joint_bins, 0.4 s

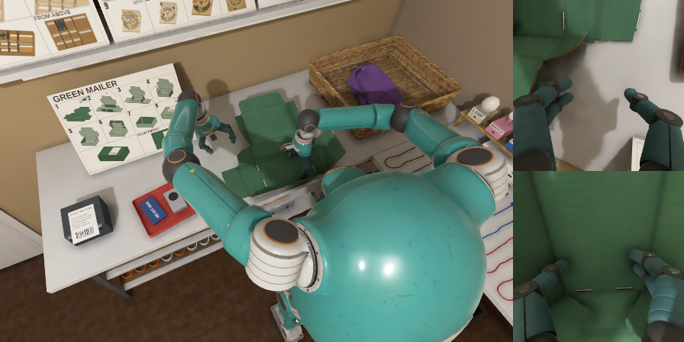R joints 69 34 -67 95 67 -87 74, 429 -56 18, 1 2 -100, 100 -3 1, 92, tips 0 -53 145, 12 51 146, -12 61 146. L joints 78 41 -67 48 103 -79 -70, 585 194 64, -10 -33 -94, -5 94 -33, 75, tips 0 47 145, 12 -45 147, -12 -45 146. Torso joints 477. Base. Camera -119 346 936, 52 -22 -83, -37 -93 2

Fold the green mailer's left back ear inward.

128 128 128 128 128 128 128 191 128 128 128 128 128 128 128 128 128 145 106 103 108 98 110 135 151 128 128 128 128 128 128 128 128 128 128 128 128 128
